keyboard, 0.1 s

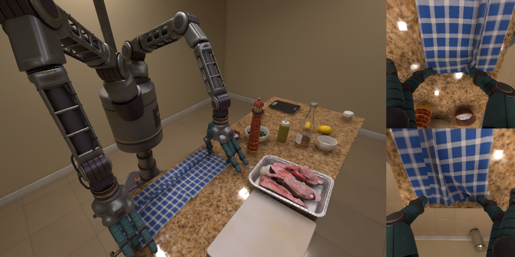R -330 740 428, -1 100 1, 70 1 -71, 150, tips 0 -86 232, 37 164 207, 0 92 234, -37 164 207. L 110 738 855, -1 100 2, -71 -2 71, 107, tips 0 70 232, 37 -160 211, 0 -65 234, -37 -157 213. Camera 1679, -3 53 84, 100 6 0

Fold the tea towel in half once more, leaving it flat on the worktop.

R> a1 f1 w1 z10 L> a1 z22 thumb 0 -1 0 middle 0 -3 0
